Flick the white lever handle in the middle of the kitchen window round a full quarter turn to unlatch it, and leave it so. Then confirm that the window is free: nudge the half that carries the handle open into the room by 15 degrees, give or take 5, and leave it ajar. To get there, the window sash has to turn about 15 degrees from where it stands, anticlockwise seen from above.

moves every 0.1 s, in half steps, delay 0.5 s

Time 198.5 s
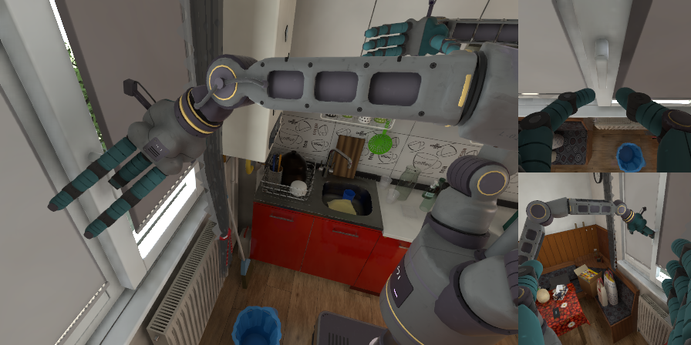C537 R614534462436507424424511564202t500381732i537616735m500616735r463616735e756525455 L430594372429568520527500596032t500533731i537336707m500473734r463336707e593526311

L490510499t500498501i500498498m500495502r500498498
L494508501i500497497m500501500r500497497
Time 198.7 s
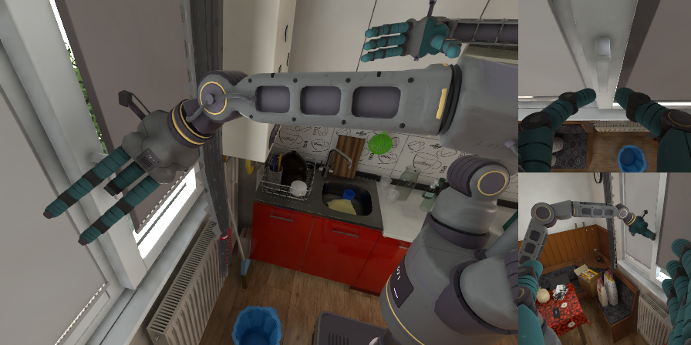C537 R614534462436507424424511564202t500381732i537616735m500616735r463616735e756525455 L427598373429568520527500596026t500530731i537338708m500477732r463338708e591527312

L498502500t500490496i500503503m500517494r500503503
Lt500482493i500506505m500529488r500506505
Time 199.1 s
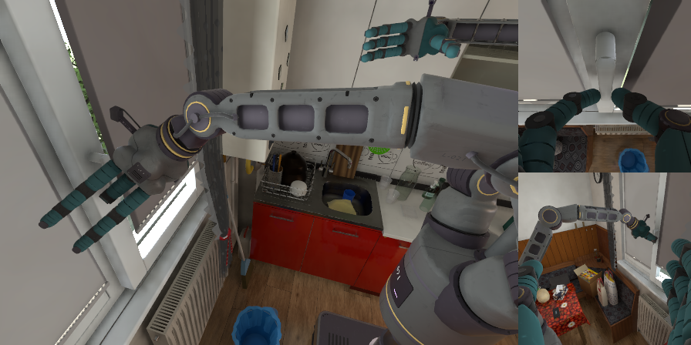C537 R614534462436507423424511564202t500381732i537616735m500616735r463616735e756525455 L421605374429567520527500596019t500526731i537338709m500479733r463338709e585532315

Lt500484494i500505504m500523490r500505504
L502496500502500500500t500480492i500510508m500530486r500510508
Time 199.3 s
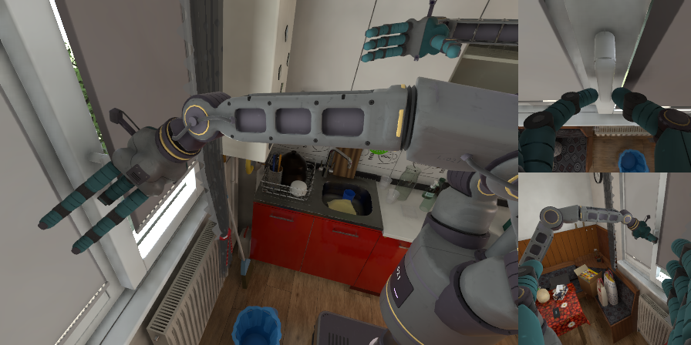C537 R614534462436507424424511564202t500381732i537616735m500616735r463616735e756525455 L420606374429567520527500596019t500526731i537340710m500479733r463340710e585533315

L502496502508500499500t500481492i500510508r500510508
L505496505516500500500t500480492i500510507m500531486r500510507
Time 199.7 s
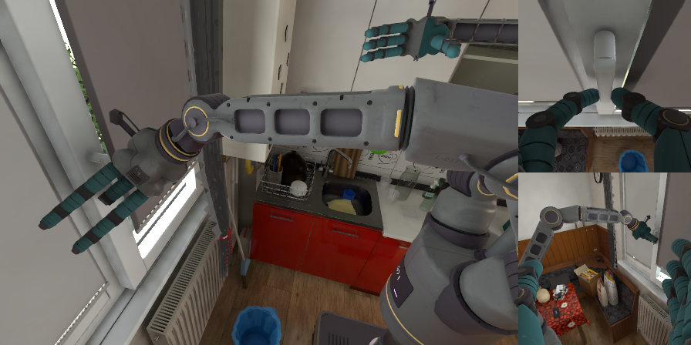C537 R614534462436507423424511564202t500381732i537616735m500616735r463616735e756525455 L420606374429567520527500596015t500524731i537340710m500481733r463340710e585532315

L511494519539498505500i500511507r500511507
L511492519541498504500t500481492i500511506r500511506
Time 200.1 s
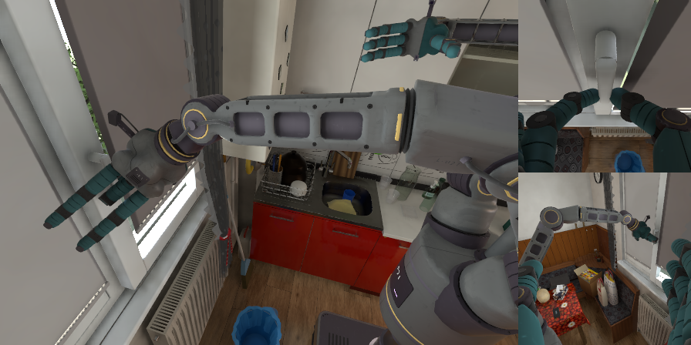C537 R614534462436507423424511564202t500381732i537616735m500616735r463616735e756525455 L420606375429566524527494596013t500523731i537353720m500481733r463353720e585533312

L511488519539494507500i500505502r500505502
L511486521539494507500
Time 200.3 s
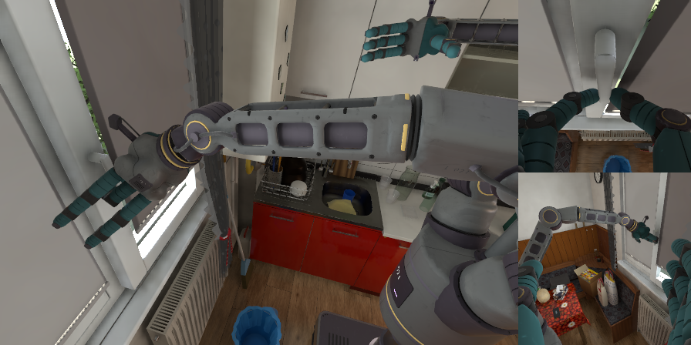C537 R614534462436507423424511564202t500381732i537616735m500616735r463616735e756525455 L421606377427561531526483595013t500522731i537360725m500481733r463360725e586533307

L511486519539494507500i500505502r500505502
L510484517539492507500
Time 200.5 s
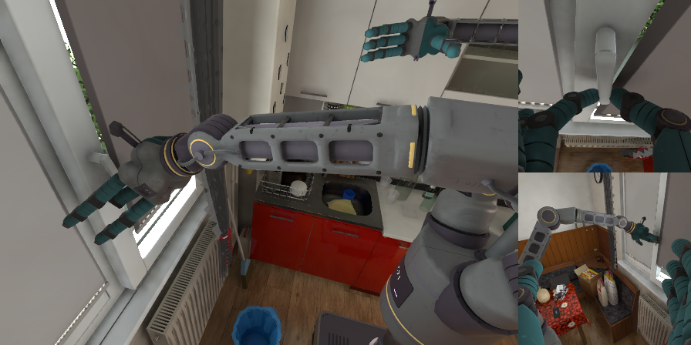C537 R614534462436507423424511564202t500381732i537616735m500616735r463616735e755525455 L421606380426555538525470592013t500522731i537368729m500481733r463368729e587533303

L510482517539492505500
L510480517539490505500e484530470
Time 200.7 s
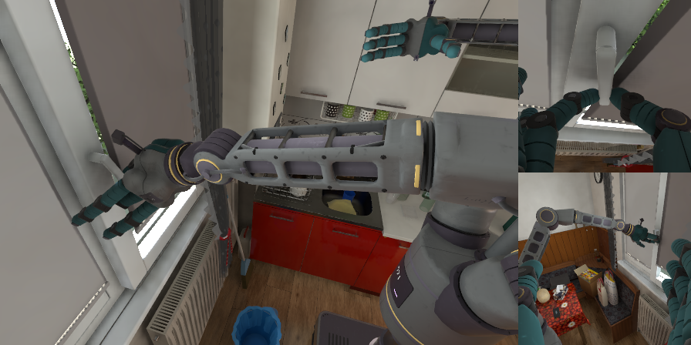C537 R614534462436507423424511564202t500381732i537616735m500616735r463616735e755525455 L422605382423548543523458588013t500522731i537370730m500481733r463370730e587534299

L508478515539490505500e483528480
L508476517539490503500e482526484
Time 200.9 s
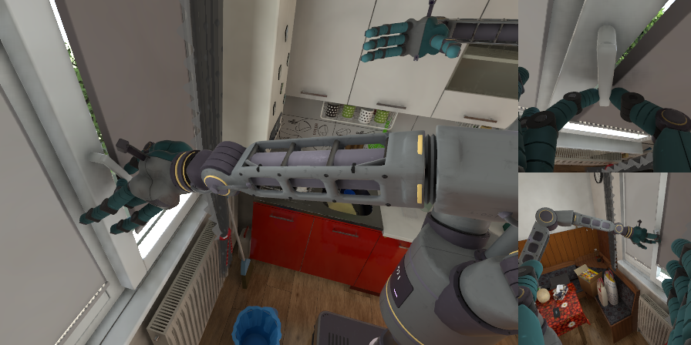C537 R613534462436507423424511564202t500381732i537616735m500616735r463616735e755525455 L423604384421540546522447582013t500522731i537373731m500481733r463373731e587536294

L508476513538490501500
L508474511538488501500
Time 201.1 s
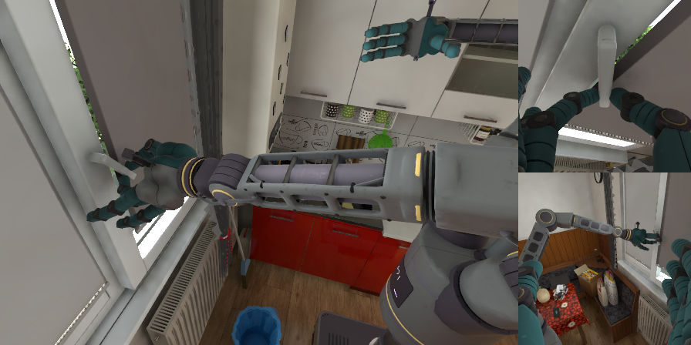C537 R613534462436507423424511564202t500381732i537616735m500616735r463616735e755525455 L423603386418532548520437575013t500522731i537375732m500481733r463375732e586538291

L507476509536488499500
L507472509538490497500
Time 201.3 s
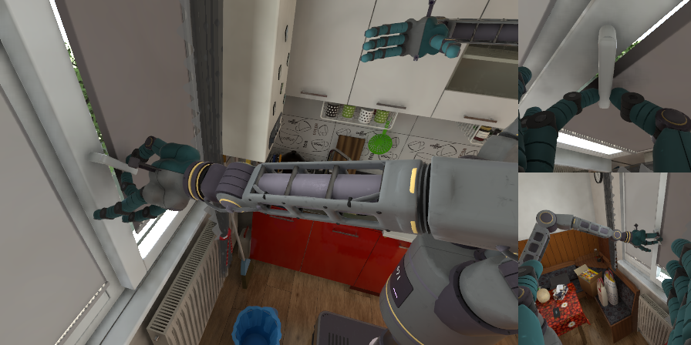C537 R613534462436507423424511564202t500381732i537616735m500616735r463616735e756525455 L424601388416524548517428567013t500522731i537375732m500481733r463375732e585539290

L505468507538492495500
L505470503538492495500
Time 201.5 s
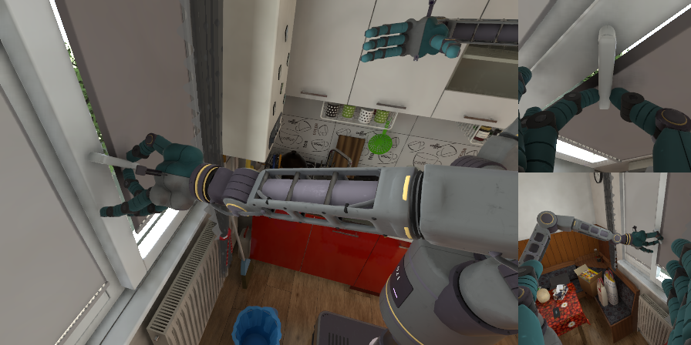C537 R614534462436507423424511564202t500381732i537616735m500616735r463616735e756525455 L425599390413517547515419557013t500522731i537375732m500481733r463375732e584541288

L504468499538494495500
L502470498537498493500
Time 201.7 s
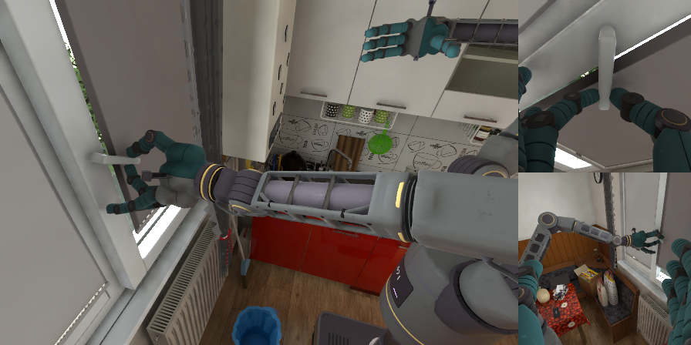C537 R613534462436507423424511564202t500381732i537616735m500616735r463616735e756525455 L425597391411511544512412546013t500522731i537375732m500481733r463375732e583542288

L501470496535500493500
L501476492529500494500
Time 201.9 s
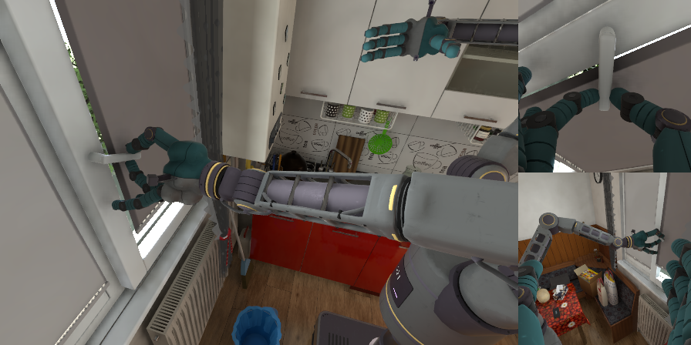C537 R613534462436507423424511564202t500381732i537616735m500616735r463616735e756525455 L425595392410508542508407535013t500522731i537375732m500481733r463375732e582544288

L501482492520500497500
L501490492510500499500
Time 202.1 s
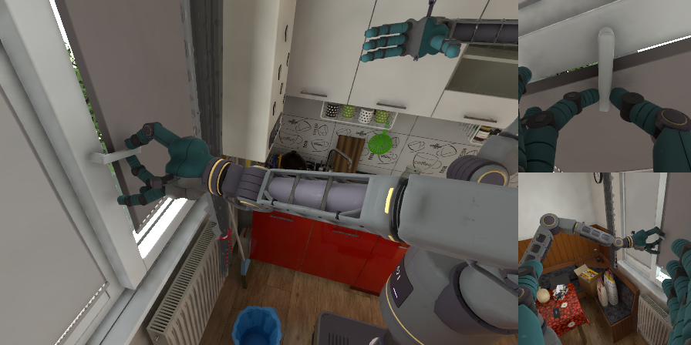C537 R614534462436507423424511564202t500381732i537616735m500616735r463616735e756525455 L426592393409505540505403522013t500522731i537375732m500481733r463375732e581545287

L501494492
hold
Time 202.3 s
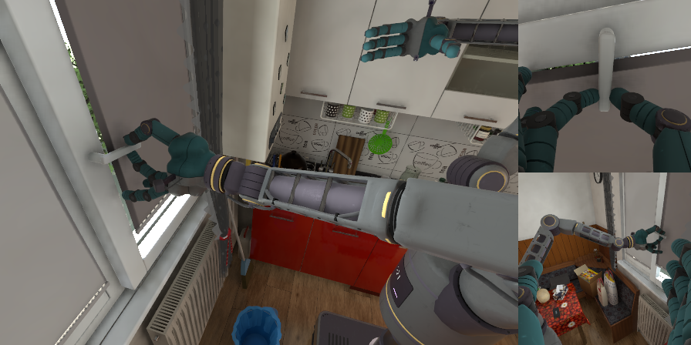C537 R614534462436507423424511564202t500381732i537616735m500616735r463616735e756525455 L426589394409502540501400509013t500522731i537375732m500481733r463375732e580547285

hold
L507496491500498502500
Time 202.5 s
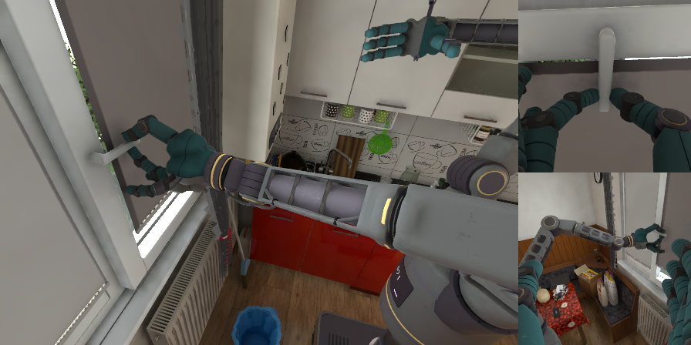C537 R614534462436507423424511564202t500381732i537616735m500616735r463616735e756525455 L426587394409501540499400500013t500522731i537375732m500481733r463375732e580548283

L513496490500496502500
L527496490500492502500
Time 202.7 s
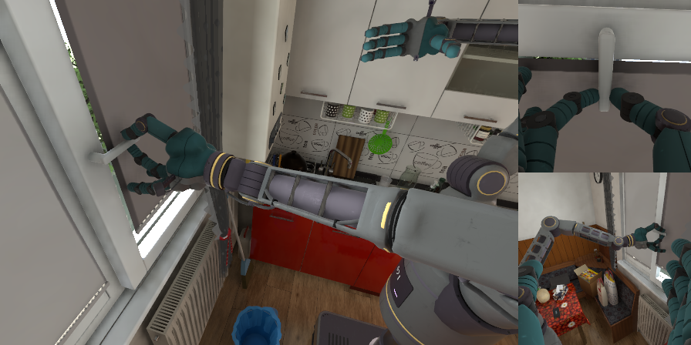C537 R614534462436507423424511564202t500381732i537616735m500616735r463616735e756525455 L426586394409501541498400497013t500522731i537375732m500481733r463375732e580549283

L541494490498488500500
L558494494498486500500e522460525
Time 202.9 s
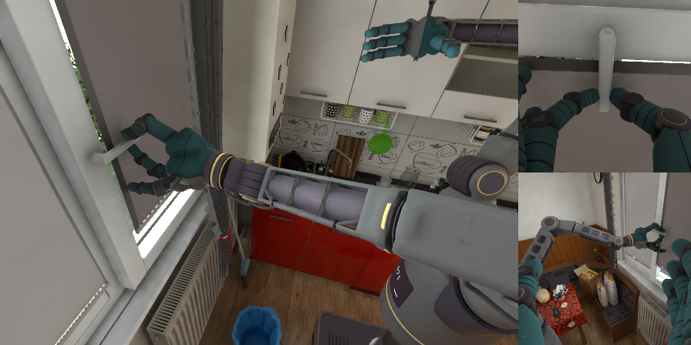C537 R614534462436507423424511564202t500381732i537616735m500616735r463616735e756525455 L426586394409500541498400497013t500522731i537375732m500480733r463375732e580549283

L568494494500484500500m500532485e524458529
L574494496500482500500
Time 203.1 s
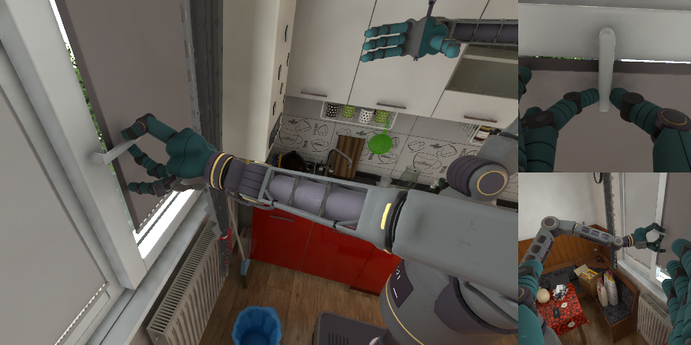C537 R613534462436507423424511564202t500381732i537616735m500616735r463616735e756525455 L427586394408500540498400496013t500522731i537375732m500480733r463375732e580548283

L572492498500482500500
L564492499500482500500
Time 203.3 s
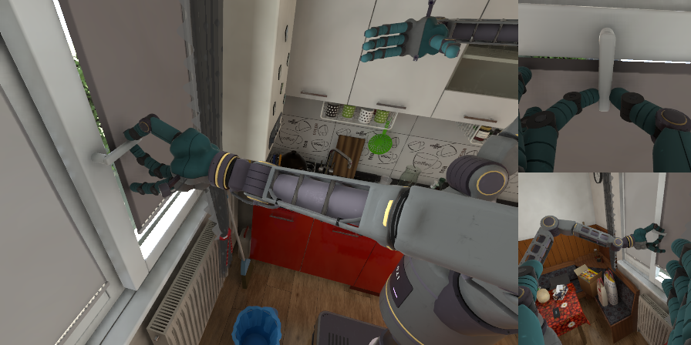C537 R613534462436507423424511564202t500381732i537616735m500616735r463616735e756525455 L430586394407500537499400497013t500522731i537375732m500480733r463375732e582546284

L559492500500484500500
L548494499500486502500
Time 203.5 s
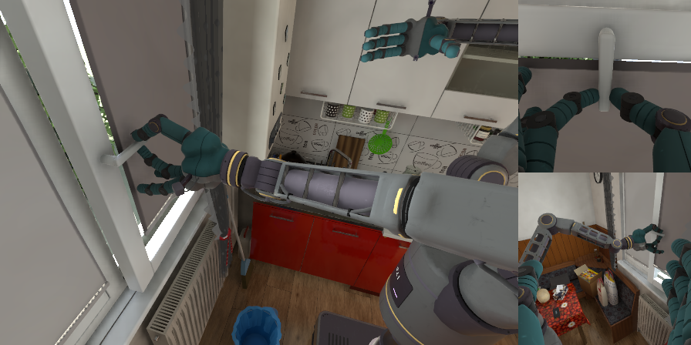C537 R613534462436507423424511564202t500381732i537616735m500616735r463616735e756525455 L436586393405500532499400497013t500522731i537375732m500480733r463375732e585541286

L538494501500490502500
L526494498500494502500
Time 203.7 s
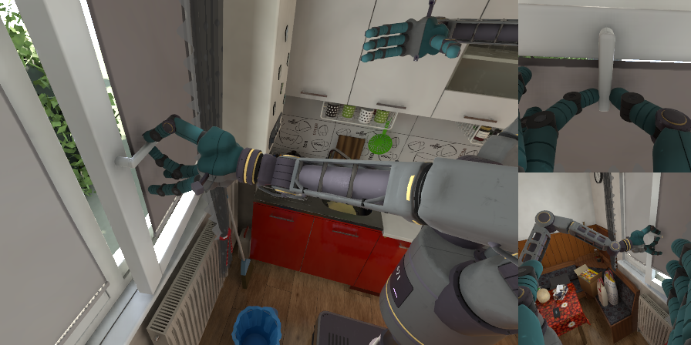C537 R614534462436507423424511564202t500381732i537616735m500616735r463616735e756525455 L443586393403500526499400497013t500522731i537375732m500480733r463375732e588537289

L516492498500496500500
hold
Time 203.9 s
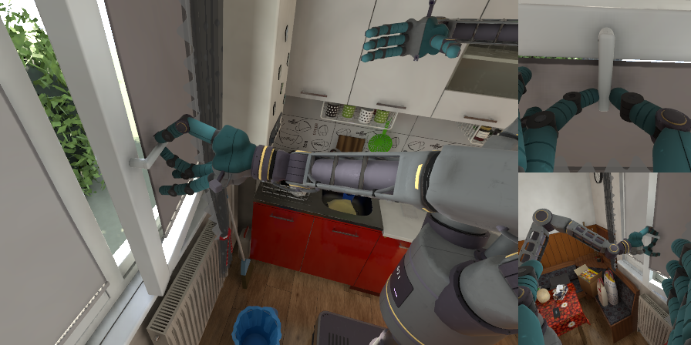C537 R614534462436507423424511564202t500381732i537616735m500616735r463616735e756525455 L449586393402500521499400497013t500522731i537375732m500480733r463375732e589535291

L503494495
hold
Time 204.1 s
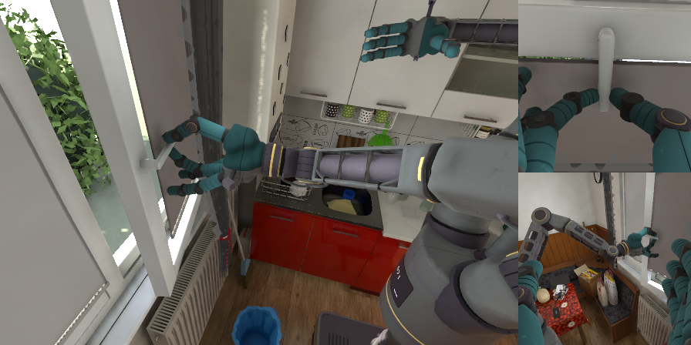C537 R614534462436507423424511564202t500381732i537616735m500616735r463616735e756525455 L454586393401500517499400497013t500522731i537375732m500480733r463375732e590534293

hold
L503494495t500491497m500517494
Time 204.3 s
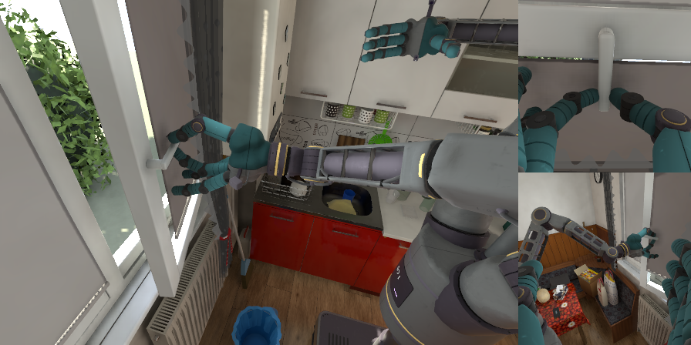C537 R614534462436507423424511564202t500381732i537616735m500616735r463616735e756525455 L455586393401500516499400497013t500522731i537375732m500480733r463375732e590533293

Lt500499500m500501500
L505494495t500501500m500499500
